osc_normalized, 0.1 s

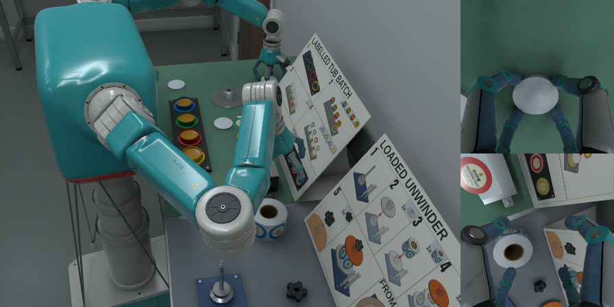R 383 -346 154, 31 -5 -95, 29 -95 14, 93, tips 0 -53 123, 53 0 123, 0 53 123, -53 0 123. L 598 237 12, -1 0 -100, -53 -85 0, 57, tips 0 33 123, 36 0 123, 0 -37 123, -34 0 122. Base. Camera -4 -1045 883, 26 71 -66, 95 -33 2

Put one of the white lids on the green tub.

[0.000, 0.000, 0.000, 0.000, 0.000, 0.000, -0.48, 0.000, 0.000, 0.000, 0.000, 0.000, 0.000, 0.000, 0.000, 0.000, 0.000, 0.000, 0.000, 0.000, 0.000, 0.000, 0.000, 0.000, 0.000, 0.33, 0.000, 0.000, 0.000, 0.000, 0.000, 0.000, 0.000, 0.000, 0.000, 0.000, 0.000, 0.000, 0.000, 0.000, 0.000]
